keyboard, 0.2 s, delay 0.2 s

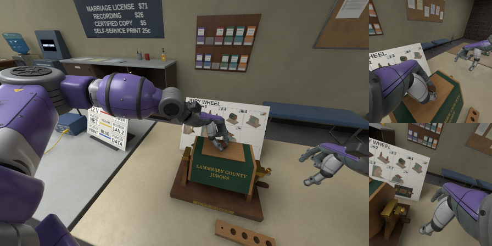R 361 328 226, -23 97 13, 48 0 88, 48, tips 15 4 125, 15 91 125, 6 44 74, -10 41 66. L 130 301 302, 42 81 -41, -72 2 -69, 8, tips 16 -29 124, 16 -58 125, 7 -45 63, -10 -43 56. Base. Head 30 35. Camera 1350, 0 57 82, 100 0 0

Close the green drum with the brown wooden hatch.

R> x1 L> f5 x8 thumb -1 1 1 index 1 1 0
